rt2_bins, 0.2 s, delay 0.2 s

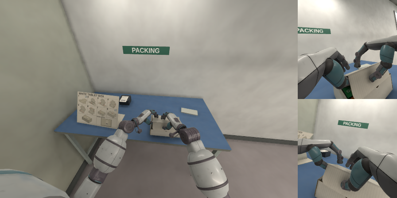R 671 64 948, 31 52 -79, 83 26 49, 53, tips 21 19 154, 29 92 154, 6 92 155. L 682 137 947, 45 -56 -70, -80 9 -59, 27, tips 20 -36 153, 30 -83 154, 6 -83 154. Base. Head 17 36. Camera 130 25 1552, 78 23 -58, 29 -96 0

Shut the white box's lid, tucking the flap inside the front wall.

0 122 126 130 126 131 124 188 128 129 128 128 128 128 128 128 128 128 128 128 128 128 128 192 129 129 128 128 128 128 128 128 128 128 128 128 128 128
